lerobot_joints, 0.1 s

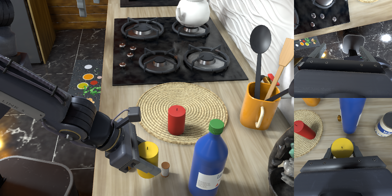R joints 2 51 0 86 -5 2 -24, 687 -156 86, 66 24 -71, 34 -94 0, 51. L joints -11 5 -7 101 -20 76 9, 391 263 283, 0 0 -100, 0 -100 0, 110. Torso joints 538. Camera 761 -578 628, -16 76 -63, 98 21 0
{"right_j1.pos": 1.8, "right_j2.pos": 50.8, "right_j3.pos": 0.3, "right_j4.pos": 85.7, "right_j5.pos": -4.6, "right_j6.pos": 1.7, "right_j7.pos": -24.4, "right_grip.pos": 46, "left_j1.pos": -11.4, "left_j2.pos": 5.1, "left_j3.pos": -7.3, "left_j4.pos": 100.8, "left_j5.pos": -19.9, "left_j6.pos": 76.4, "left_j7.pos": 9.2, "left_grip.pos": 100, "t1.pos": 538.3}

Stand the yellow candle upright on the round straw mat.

{"right_j1.pos": -11.0, "right_j2.pos": 48.2, "right_j3.pos": -9.6, "right_j4.pos": 86.5, "right_j5.pos": -0.1, "right_j6.pos": 3.9, "right_j7.pos": -18.0, "right_grip.pos": 37, "left_j1.pos": -11.4, "left_j2.pos": 5.1, "left_j3.pos": -7.4, "left_j4.pos": 100.8, "left_j5.pos": -19.9, "left_j6.pos": 76.4, "left_j7.pos": 9.2, "left_grip.pos": 100, "t1.pos": 538.3}
